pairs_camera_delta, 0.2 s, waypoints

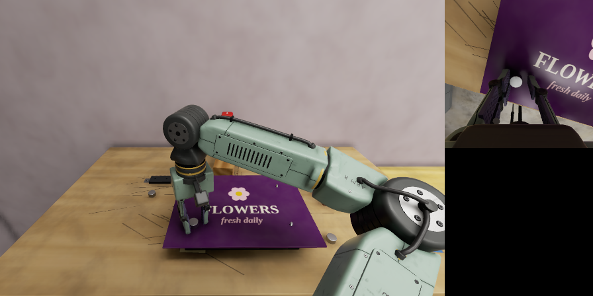R -67 175 502, 0 88 48, 93 -17 32, 34. Base. Camera 478, 0 -88 -48

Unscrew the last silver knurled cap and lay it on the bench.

position x=+7 y=+4 z=-8 rotation rx=+0.0 ry=+0.6 rz=+0.0 grip=-1 | base forward=+0 left=+0 turn_left=+0.0
